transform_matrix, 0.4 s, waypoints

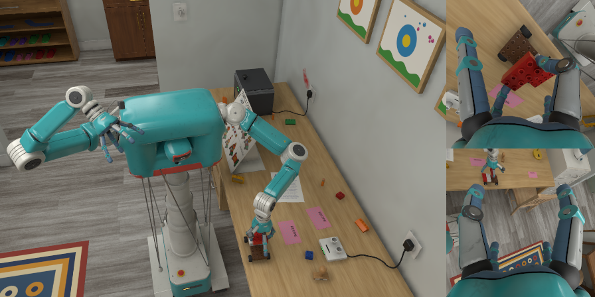R 315 -181 609, 51 55 -67, 62 -77 -16, 126, tips 0 -73 123, 72 0 123, 0 72 123, -72 0 123. L 452 285 108, 6 -2 -100, -9 -100 1, 56, tips 0 38 123, 85 0 117, 0 -32 123, -79 0 121. Base. Camera 1279 -101 1412, -72 19 -67, 25 97 1
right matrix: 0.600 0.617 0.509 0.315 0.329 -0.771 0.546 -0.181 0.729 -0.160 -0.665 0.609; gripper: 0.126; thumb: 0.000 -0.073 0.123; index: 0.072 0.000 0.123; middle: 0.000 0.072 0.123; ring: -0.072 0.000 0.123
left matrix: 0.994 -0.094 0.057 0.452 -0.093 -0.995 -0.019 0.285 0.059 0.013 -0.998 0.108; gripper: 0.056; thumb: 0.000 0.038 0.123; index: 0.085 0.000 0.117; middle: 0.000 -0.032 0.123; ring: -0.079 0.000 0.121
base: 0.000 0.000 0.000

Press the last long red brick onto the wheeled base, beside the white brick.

right matrix: 0.600 0.617 0.509 0.315 0.330 -0.771 0.545 -0.181 0.729 -0.159 -0.666 0.609
left matrix: 0.995 -0.094 0.016 0.452 -0.093 -0.995 -0.025 0.285 0.018 0.023 -1.000 0.083; gripper: 0.042; thumb: 0.000 0.001 0.105; index: 0.086 0.000 0.117; middle: 0.000 0.016 0.089; ring: -0.078 0.000 0.121
base: 0.001 0.000 0.000
